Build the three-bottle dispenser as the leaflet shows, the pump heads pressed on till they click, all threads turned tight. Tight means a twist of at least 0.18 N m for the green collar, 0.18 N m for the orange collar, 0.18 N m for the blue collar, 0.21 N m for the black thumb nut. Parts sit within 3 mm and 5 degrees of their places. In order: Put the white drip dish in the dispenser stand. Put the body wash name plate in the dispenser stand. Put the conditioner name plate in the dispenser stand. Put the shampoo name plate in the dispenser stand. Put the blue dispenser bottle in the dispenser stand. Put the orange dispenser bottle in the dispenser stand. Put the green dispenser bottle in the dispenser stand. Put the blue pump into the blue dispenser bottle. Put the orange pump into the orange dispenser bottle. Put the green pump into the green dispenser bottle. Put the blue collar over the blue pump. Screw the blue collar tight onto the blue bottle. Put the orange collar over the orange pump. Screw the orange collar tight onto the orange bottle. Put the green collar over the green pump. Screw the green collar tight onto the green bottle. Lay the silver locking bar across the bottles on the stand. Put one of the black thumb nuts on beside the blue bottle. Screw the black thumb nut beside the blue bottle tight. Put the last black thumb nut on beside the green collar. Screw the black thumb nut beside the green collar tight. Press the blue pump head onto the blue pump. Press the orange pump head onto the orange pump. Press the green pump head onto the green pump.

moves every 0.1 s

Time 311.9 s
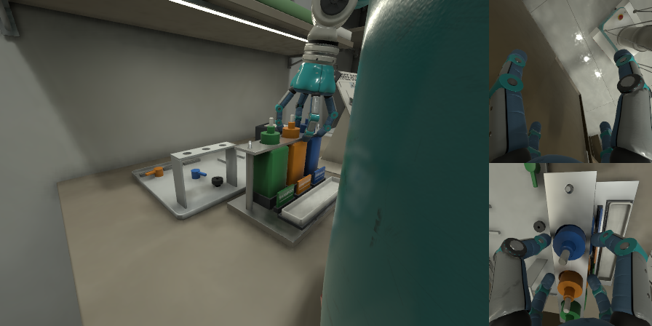C522 R530521355488599509500510400073t500458624i543500623m500545623r458500624e594432324 L392486174500600500549500587126t500573623i573500623m500427623r427500623e422452111 E440520

R501488500i508500501m500509501e505501496
R501484500i501500500m500501500
R501485499i497500500m500495500
R500490499
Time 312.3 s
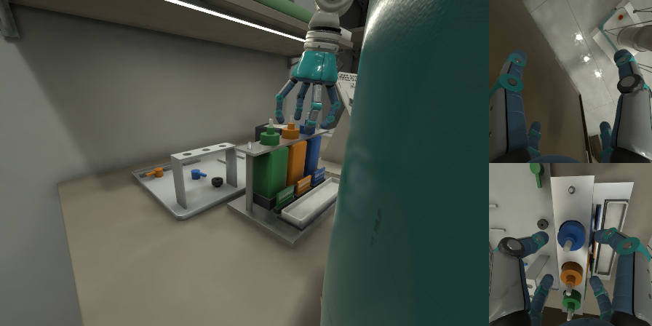C522 R530516355488599510500510400078t500456624i546500623m500547623r456500624e596433322 L392486174500600500549500587126t500573623i573500623m500427623r427500623e422452111 E440520

Rm500496500
hold
Ri499500500
Rt500502500i498500500m500499500r502500500
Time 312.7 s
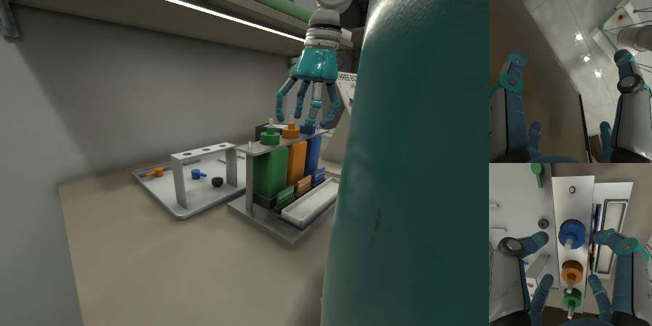C522 R530516355488599510500510400075t500456624i545500623m500544623r456500624e596432322 L392486174500600500549500587126t500573623i573500623m500427623r427500623e422452111 E440520

R501495501500497499500t500510500i490500500m500490500r510500500
R502490504500493498500t500504499i495500499m500495499r505500499
R502489509499485497500i499500500m500499500r501500500
R501491514499477496500t500505500i495500500m500495500r505500500
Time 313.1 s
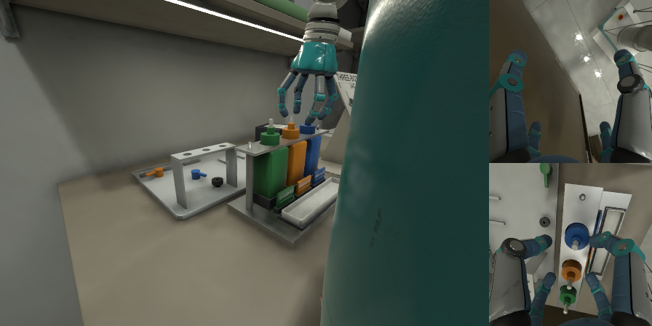C522 R530513358490599507517509402065t500461623i540500623m500540623r461500623e597433322 L392486174500600500549500587126t500573623i573500623m500427623r427500623e422452111 E440520

R493496518499471495500t500505500
R483500520499468494500i495500500
R476506520499467495500t500504499i494500499m500494499r507500499
R473512518499467496500t500512497i483500495m500483495r517500495
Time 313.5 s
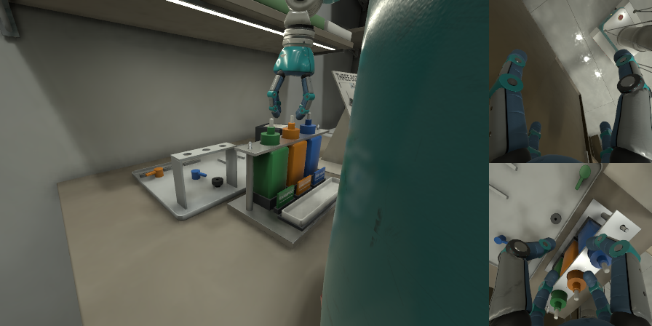C522 R522514366495600502561505421052t500467623i533500623m500533623r468500623e591440334 L392486174500600500549500587126t500573623i573500623m500427623r427500623e422452111 E440520

R476520516500466496500t500500501i499500500m500499500r499500500
R481526514500466497500t500497501r496500501
R486531512500466498500
R491534509500467498500
